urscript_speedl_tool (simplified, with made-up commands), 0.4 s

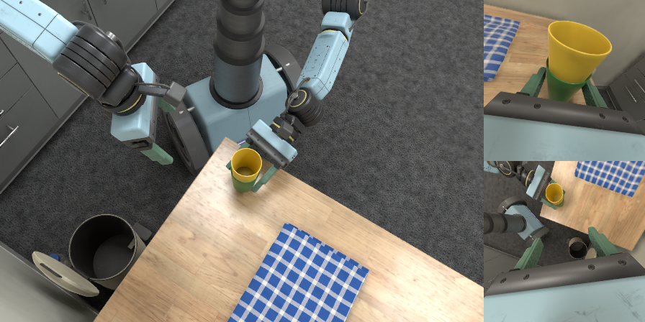R -95 663 324, 35 94 1, 2 0 -100, 88. L 51 925 346, -65 34 -68, -73 -1 69, 68. Camera 1737, 5 92 38, 100 -5 0

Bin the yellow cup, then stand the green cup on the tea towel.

right: speedl(in_tool([0.022, -0.003, 0.024, -0.01, -0.02, 0.00]), a=5)
right: rq_move(51)
left: speedl(in_tool([0.018, 0.001, -0.008, -0.06, 0.00, 0.02]), a=5)
left: rq_move(119)
